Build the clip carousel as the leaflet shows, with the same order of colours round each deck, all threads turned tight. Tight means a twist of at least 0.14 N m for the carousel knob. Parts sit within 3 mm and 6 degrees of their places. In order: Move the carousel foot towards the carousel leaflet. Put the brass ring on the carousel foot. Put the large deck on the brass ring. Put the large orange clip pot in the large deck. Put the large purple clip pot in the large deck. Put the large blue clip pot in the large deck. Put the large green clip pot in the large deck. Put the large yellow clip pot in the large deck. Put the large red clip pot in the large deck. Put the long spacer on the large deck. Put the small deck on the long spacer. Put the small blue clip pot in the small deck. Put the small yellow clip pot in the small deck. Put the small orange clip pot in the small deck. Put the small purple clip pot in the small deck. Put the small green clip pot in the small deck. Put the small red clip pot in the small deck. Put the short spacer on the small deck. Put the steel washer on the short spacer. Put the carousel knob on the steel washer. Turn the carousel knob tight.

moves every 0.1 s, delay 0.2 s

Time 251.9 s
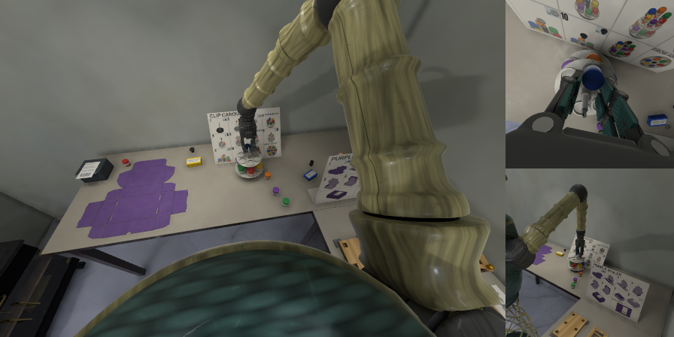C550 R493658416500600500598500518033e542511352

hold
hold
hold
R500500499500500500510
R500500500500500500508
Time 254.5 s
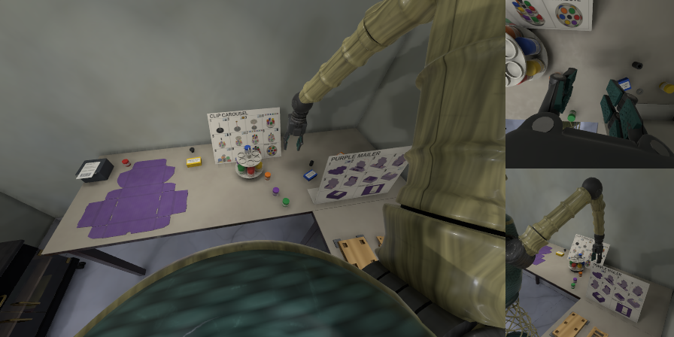C550 R555651410500600500599501489054e582499340

R549516495500507499500e529511498
R549515495500506500500e527511497
R549515496500506500500e526511497
R549516496500507499500e526512497
R549516495500507499500
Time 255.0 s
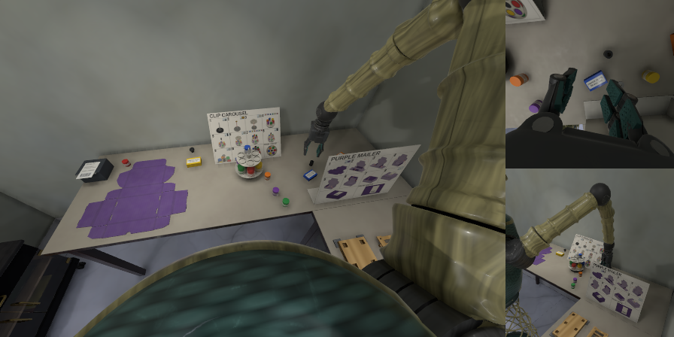C550 R583660408499600500597501477054e598505338

R549516495500507500500
R549515496500506500500
R547516495500506499500
R545516495500506499500
R539517495500505499500
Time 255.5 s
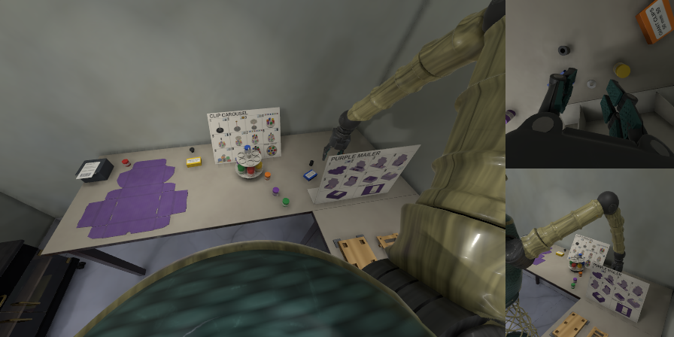C550 R607668406499600500594501466054e610512336

R532518495500504500500e520517497
R518518495500503500500e513515501
R506516497e504511504
R499509499
hold
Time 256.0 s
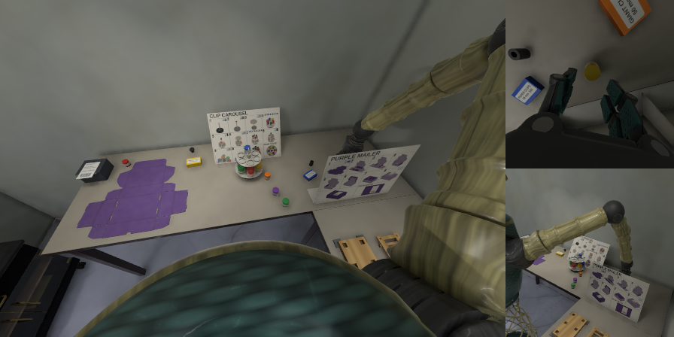C550 R624679403499600500591500459054e621522336

hold
hold
hold
hold
hold
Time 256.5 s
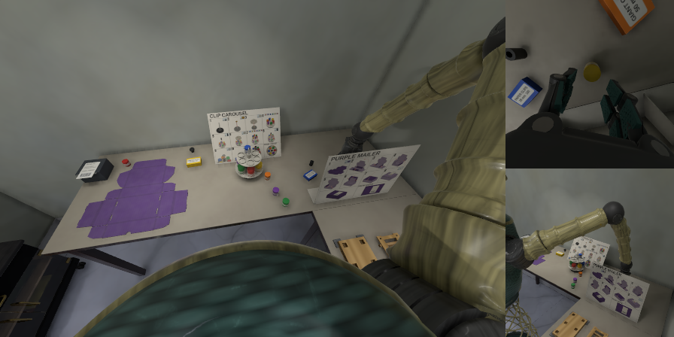C550 R624680403500600500591500459054e621522336

hold
hold
hold
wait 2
R499505499
R499512499
